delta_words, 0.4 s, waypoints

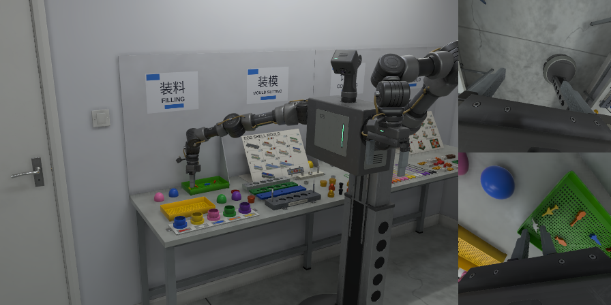R -207 810 2137, -2 99 -12, 15 12 98, 22. L 448 373 1131, 0 100 0, -42 0 91, 110. Base. Camera 1660, 0 28 96, 100 0 0

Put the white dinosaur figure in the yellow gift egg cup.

R right 1 down 28 near 1 L right 0 B500500500
